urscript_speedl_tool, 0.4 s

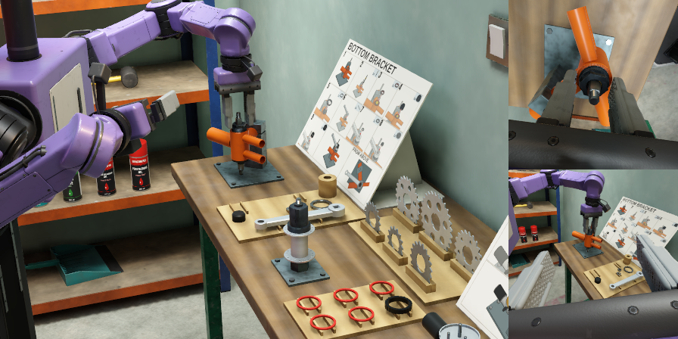R -196 430 1305, 26 7 96, 93 -29 -23, 94. L -59 633 1812, 0 100 0, -95 0 -30, 38. Camera 1645, -1 38 92, 100 4 0

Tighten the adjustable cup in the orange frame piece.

speedl(in_tool([0.000, 0.000, 0.000, 0.00, 0.00, 0.00]), a=5) # right
rq_move(0) # right
speedl(in_tool([0.000, 0.000, -0.002, 0.00, 0.00, -2.09]), a=5) # left
rq_move(151) # left
